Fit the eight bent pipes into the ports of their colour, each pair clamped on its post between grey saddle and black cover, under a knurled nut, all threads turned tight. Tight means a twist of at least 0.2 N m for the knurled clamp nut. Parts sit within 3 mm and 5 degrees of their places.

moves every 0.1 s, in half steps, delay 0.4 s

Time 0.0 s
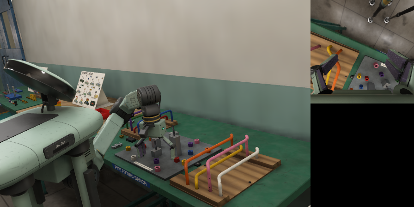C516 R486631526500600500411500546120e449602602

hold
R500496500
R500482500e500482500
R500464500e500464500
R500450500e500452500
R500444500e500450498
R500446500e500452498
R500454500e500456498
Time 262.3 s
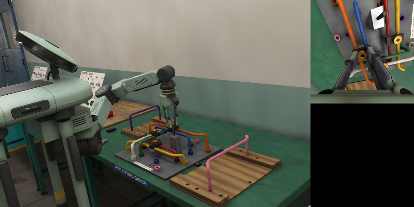C516 R505630618500600500404500471024e424594651

R498500502500616500500e498496498
R498500502500616500500e502506502
R498500502502614500500e506514504
R498500502502608500500e502506502
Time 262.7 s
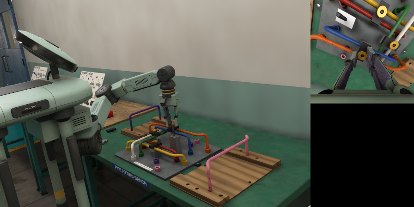C516 R505630618500600500420500560024e424594651

R498500502500572500500
R500500502500528502500e498492498
hold
hold
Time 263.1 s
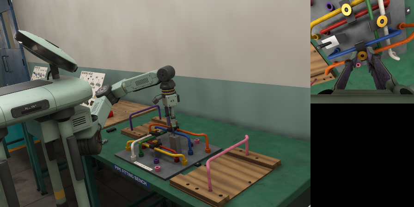C516 R504630618500600500479500598024e425595652

R498500502500482500510
R498500502500460500500
R498500502502428500500
R500500500502400500500
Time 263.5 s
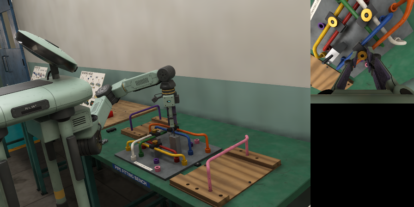C516 R504630618500600500512500599024e425594652

R502500498500386500500
R502500500500382498500e487470489
R500500500500382498500e489482493
R498500500500382500500e498500500
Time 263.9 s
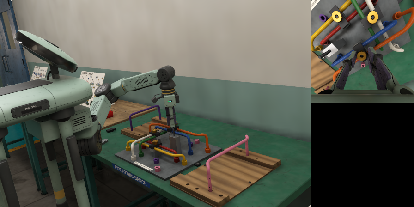C516 R504630618500600500485500599034e423592651

R500500500500384500500e500500500
R502500500500384498500e502504502
R500500500500382498500e498496498
R500500500500386500500e498498500
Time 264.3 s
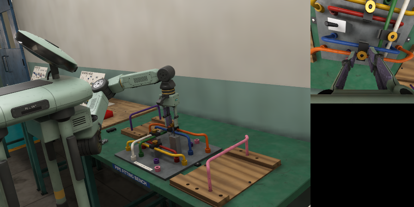C516 R504630618500600501418500557034e421585648

R500500500500382500500e502502500
R500500500500382500500e500500500
R500500500500384500500e500506502
R500500500500384500500e498494498
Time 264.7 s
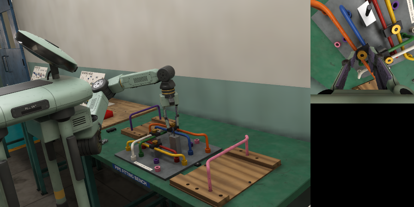C516 R504630618500600500403500478034e421585649

R500500498500386500500e500500500
R500500500500382500500e498496498
R500500500500382500500e500504502
R500500502502382500500e500504502
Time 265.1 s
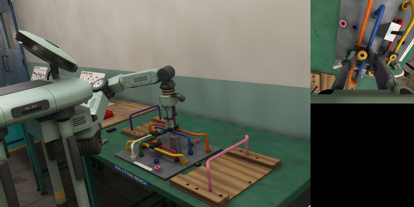C516 R504630618500600500452500412034e421585649

R500500500502384500500e500500500
R500500498500384500500e502506502
R500500500500384500500e498494498
R500500500500384500500e500498500
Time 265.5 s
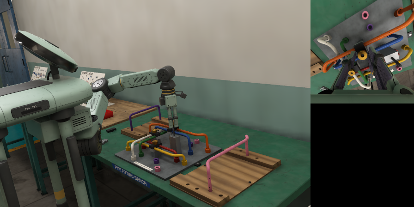C516 R504631618500600500532500405034e421585648

R500500500500384500500e498496498
R500500500500384498500e500504502
R500500500502384500500
R500500500500392500486e495480490
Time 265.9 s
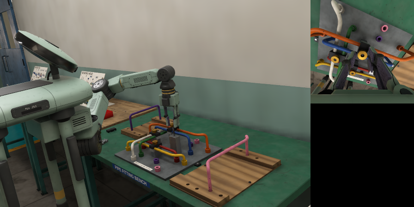C516 R504630618500600500591500459034e421585648

R500500500500430500500
R500500502500474500500e500506502
R500500500500536500500
R500498500500584500500
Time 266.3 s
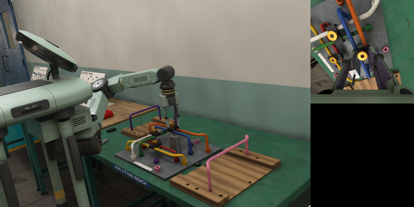C516 R504631618500600500592500540034e420584648

R500498500500608500500
R500498500500610500495
R500498500500610500500
R500498500500612500500e509522507
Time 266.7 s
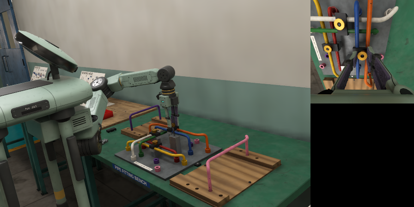C516 R504631618500600500586500552025e421586649

R498498500500610500500e506512504
R498498500500610500500e498498500
R498498500500610502500e502502500
R498498500500610502500e498494498
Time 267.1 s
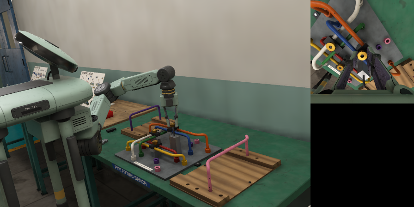C516 R505631618500600501597500475024e424593651

R498498500500612502500e500504502
R498498500500612502500e500498500
R498498500500612502500e502506502
R498498500500612502500e498494498
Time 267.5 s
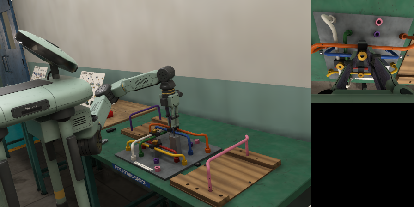C516 R505631618500600501559500420024e424593651

R498498500500608500500e498498500
R498498500500610500500e498494498
R498498500500612502500e500500500
R498498502500614502500e500496498
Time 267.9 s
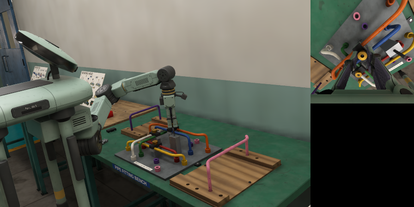C516 R505631618500600500474500403024e424594652

R498498502500610502500e500500500
R498498502500610500500e498494498
R498498502500612500500e500498500
R498498502500610500500e500496498
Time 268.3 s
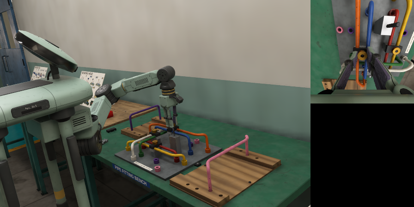C516 R505631618500600500419500442024e424594651

R498498502502612500500e502500500
R498498502502612500500e500496498
R498498502500610500500e500498500
R498498502500606502500
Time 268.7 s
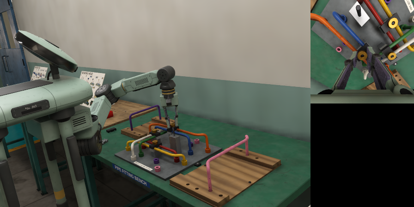C516 R505631618500600500403500526024e424594651

R498498502502570500500
hold
hold
hold
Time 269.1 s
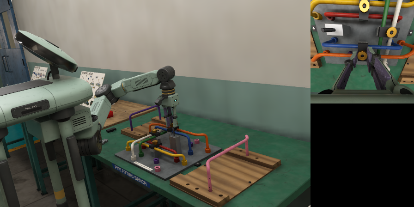C516 R505631618500600500442500581024e424594652

R500498502500482502510
R500500502500462502500
R500500502500428500500
R498500500500400500500
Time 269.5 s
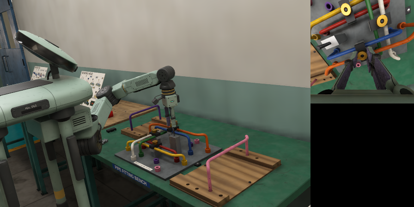C516 R504631618500600500470500595024e425596652

R500500500502388500500e481450483
R500500498500384500500
R500500500500384500500e493478490
R500500500500382500500e496492496
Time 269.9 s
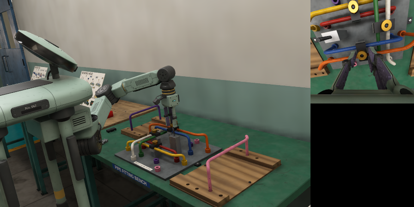C516 R504631618500600500445500584035e424593652

R500500500500384498500e500502500
R500498500500386498500e500504502
R500498500500382500500e502500500
R500500500500382500500e502504502
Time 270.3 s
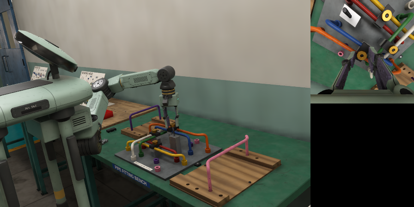C516 R504631618499600500402499518034e421585649

R500502500500382500500e498496498
R500500500500386500500e500500500
R500500500500384500500e500496498
R500500500500382500500e500504502
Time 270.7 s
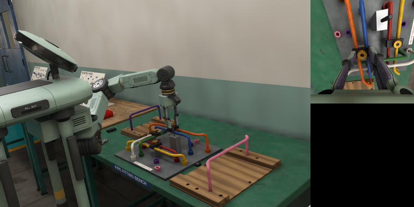C516 R504631618500600500420500440034e421585649

R500500500500384500500e502506502
R500500500500384500500e500500500
R500500500502382500500e500496498
R500500500502384500500e498494498
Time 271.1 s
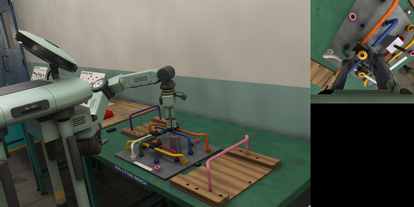C516 R504631618500600500491500400034e421585648

R500500500500384500500e502504502
R500500500500384500500e500500500
R500500500500382500500e500504502
R500500500500384500500e500506502
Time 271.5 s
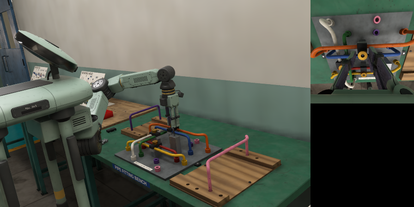C516 R504631618500600500567500426034e421585648

R500500500500382500500e500500500
R500500500500392500486
R500500500500428500500
R500500500500476500500
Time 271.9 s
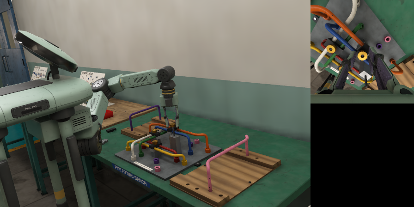C516 R504631618500600500600500499034e421585648

R500500500500536500500
R500500500500584500500e513540517
R500500500500606500500
R500500500500612500495
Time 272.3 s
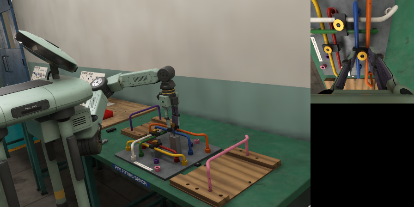C516 R504631618500600500576500565031e420582647

R500500500500610500500
R500500500500612500500e507522508
R498500500500610500500e504512504
R498500500500612500500e498496498
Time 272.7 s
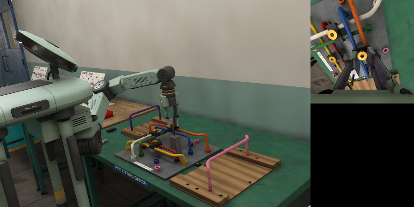C516 R504631618500600500597500524024e422588650

R498498500500610502500
R498498500500612502500e502500500
R498498500498612502500e500502502
R498498500500612500500e496492498
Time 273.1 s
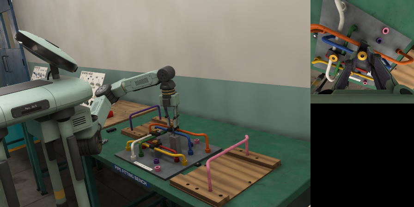C516 R505631618500600501580500440024e424593651

R498498500500610500500e500500500
R498498500500612502500e498494498
R498498500500612502500e500500500
R498498500500610502500e498494498
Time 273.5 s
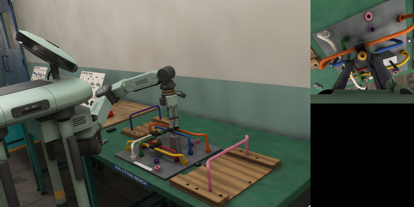C516 R505631618500600500523500403024e424594652

R498498500500610502500e500500500
R498498500500612500500e498494498
R498498502500610500500e500500500
R498498502500612502500e498498500
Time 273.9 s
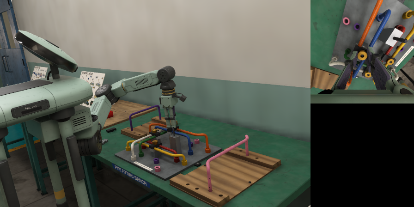C516 R505631618500600500447500415024e424594651

R498498502500612502500e502500500
R498498502500612500500e504502500
R498498502502612500500e500500500
R498498502502610500500e502502500
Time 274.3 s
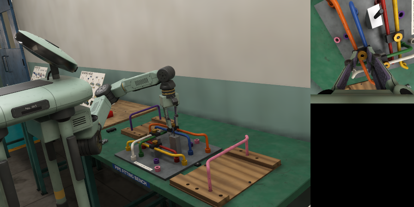C516 R505631618500600500401500487024e424594652

R498498502500610500500e498496498
R498498502500604502500
R498498502500568500500
R498498502502526500500
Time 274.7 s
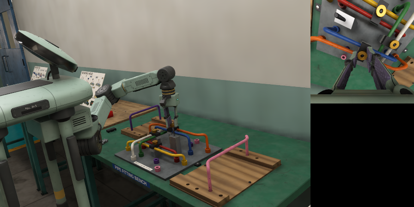C516 R505631618500600500416500554024e424594652

hold
hold
R498498502500484500510
R498500502500462500500
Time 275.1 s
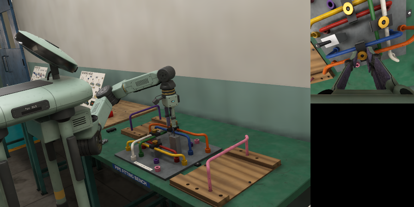C516 R504631618500600500467500595024e425596652

R500500502500428500500e487466491
R500500500500400500500
R500500500500384500500
R500500498500384500500
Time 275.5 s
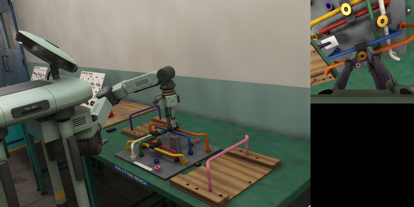C516 R504631618500600500466500594025e425596652

R500500500500384500500e495480492
R500500500500384500500e502502500
R500500500500382500500e500504502
R502500500500384500500e500498498
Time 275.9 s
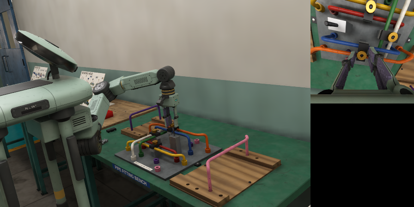C516 R504631618500600500417500556034e422588650

R500498500500384500500e498494498
R500500500500384500500e500504502
R500500500500384500500e500502502
R500502500502384500500e500504502
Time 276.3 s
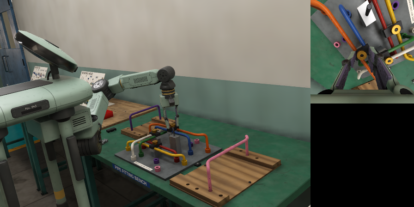C516 R504631618499600500406500467034e421585649

R500500500502384500500e498494498
R500500500500386498500e498498498
R500500500500384498500e500502500
R500500500500384500500e500500500
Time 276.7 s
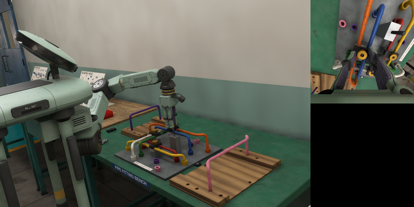C516 R504631618500600500451500413034e421586649

R500500500500382500500e504504502
R500500500500382500500e500494498
R500500500500386500500e500500500
R500498500500384500500e500498498
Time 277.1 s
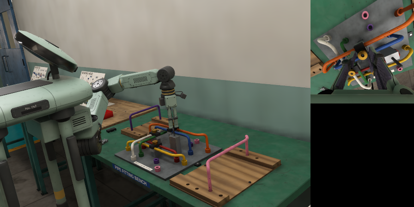C516 R504631618500600500531500405034e421585649

R500500498500384500500e502504502
R500500500500384500500e502504502
R500500500500382500500e500500500
R500500500500392500486
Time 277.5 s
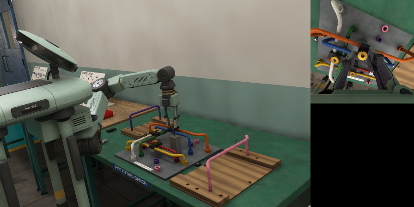C516 R504631618500600500591500459034e421585648

R500500500500426500500
R500500500500474500500
R500500500500536500500
R500500500500584500500e513540517
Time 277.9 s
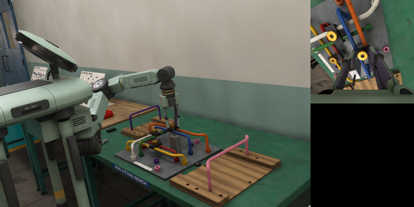C516 R504631618500600500592500539034e421585649

R500500500500608500500
R500500500500614500495
R500500500500610500500
R500500500500612500500e507522508
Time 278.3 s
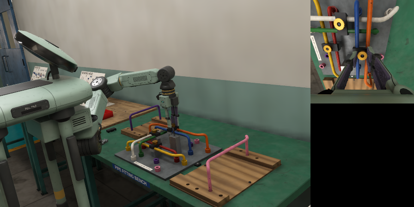C516 R504631618500600500585500552025e421586649

R500500500500612500500
R498500500500610500500e502506502
R498500500500610502500e500500500
R498500500500612502500e498492498
